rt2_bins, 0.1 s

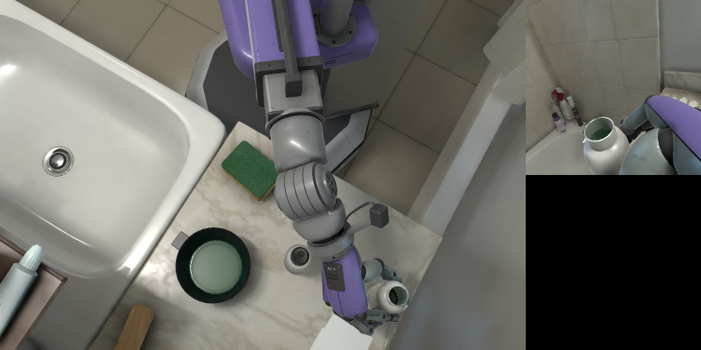R 21 685 117, -68 32 -66, 46 89 -3, 36, tips 15 16 123, 22 66 123, 4 69 123, -12 67 119, -27 63 108. Camera 198 653 911, -5 -25 -97, -97 24 -1

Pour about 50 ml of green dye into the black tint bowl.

0 122 127 117 128 128 128 197 128 128 128 128 128 128 128 128 128 128 128 128 128 128 128
